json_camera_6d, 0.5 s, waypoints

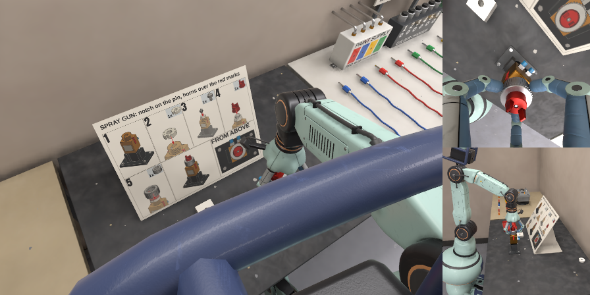R 139 77 724, -2 58 82, 71 -56 42, 48, tips 0 -31 133, 28 16 133, -28 16 134. Camera 772, 2 -57 -82
{"arm": {"position": [0.139, 0.077, 0.724], "rotation": [-0.701, -0.592, 0.398, 0.713, -0.563, 0.418], "gripper": 0.048, "thumb": [0.000, -0.031, 0.133], "index": [0.028, 0.016, 0.133], "middle": [-0.028, 0.016, 0.134]}}

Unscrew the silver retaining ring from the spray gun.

{"arm": {"position": [0.139, 0.077, 0.724], "rotation": [-0.732, -0.566, 0.379, 0.681, -0.589, 0.436], "gripper": 0.028, "thumb": [0.000, -0.007, 0.120], "index": [-0.003, -0.002, 0.110], "middle": [0.002, -0.001, 0.112]}}
